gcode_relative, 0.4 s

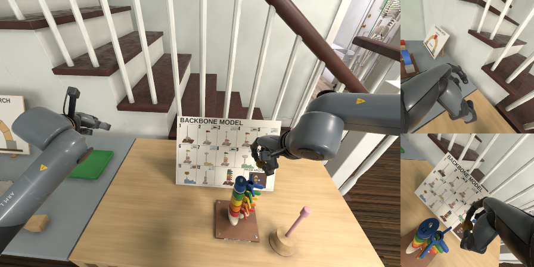R 490 -162 1018, 0 0 -100, 98 18 0, 11, tips 16 27 107, 26 64 109, 6 45 64, -14 42 57. L 583 354 1084, 66 -39 -64, -42 -90 11, 26, tips 17 -17 108, 27 -76 110, 6 -44 75, -13 -41 66. Base. Head 3 39. Camera 136 4 1422, 77 4 -63, 5 -100 0

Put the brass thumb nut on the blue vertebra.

T1 G91 G1 X-32.3 Y46.5 Z17.5 A0.0 B0.1 C6.5 S0.0
T2 G91 G1 X0.0 Y0.0 Z0.0 A0.0 B0.0 C0.0 S26.5
